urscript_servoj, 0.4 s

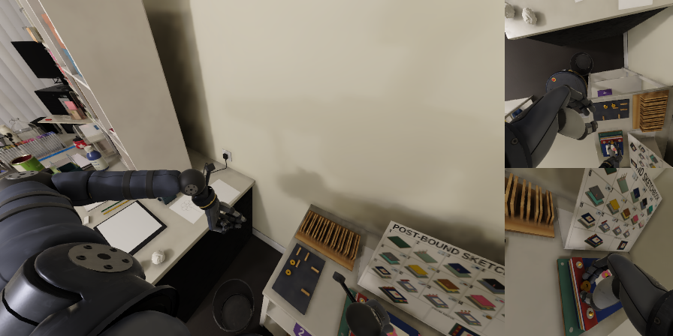R joints -1 24 -37 105 -19 -86 86, 408 -223 62, 0 -1 -100, 71 -71 1, 22, tips 13 27 124, 24 64 125, 6 64 125, -10 43 56, -22 42 51. L joints 29 83 -48 132 83 -58 156, 388 236 304, 33 -81 -49, 19 -45 87, 17, tips 15 -31 125, 24 -62 126, 6 -63 125, -10 -40 66, -21 -39 60. Torso joints 867. Base. Camera 125 42 809, 67 37 -64, 48 -88 0
servoj([-0.0179, 0.4271, -0.6488, 1.8318, -0.3294, -1.5033, 1.5053]) # right
rq_move(198) # right
set_thumb([0.013, 0.027, 0.124]) # right
set_index([0.024, 0.064, 0.125]) # right
set_middle([0.006, 0.064, 0.125]) # right
set_ring([-0.010, 0.043, 0.056]) # right
set_little([-0.022, 0.042, 0.051]) # right
servoj([0.5147, 1.4516, -0.8343, 2.2982, 1.4448, -1.0207, 2.7290]) # left
rq_move(211) # left
set_thumb([0.015, -0.031, 0.125]) # left
set_index([0.024, -0.062, 0.126]) # left
set_middle([0.006, -0.063, 0.125]) # left
set_ring([-0.010, -0.040, 0.066]) # left
set_little([-0.021, -0.039, 0.060]) # left
set_torso([0.867])
set_base([0.000, 0.000, 0.0000])

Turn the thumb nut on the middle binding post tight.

servoj([0.0662, 0.8273, -0.8468, 1.8978, 0.0307, -0.8808, 1.0095]) # right
rq_move(194) # right
set_thumb([0.014, 0.027, 0.124]) # right
set_index([0.024, 0.065, 0.125]) # right
set_middle([0.006, 0.066, 0.125]) # right
set_ring([-0.010, 0.041, 0.060]) # right
set_little([-0.021, 0.039, 0.055]) # right
servoj([0.5159, 1.4514, -0.8335, 2.2972, 1.4465, -1.0225, 2.7285]) # left
set_thumb([0.016, -0.032, 0.124]) # left
set_base([0.000, 0.000, 0.0001])
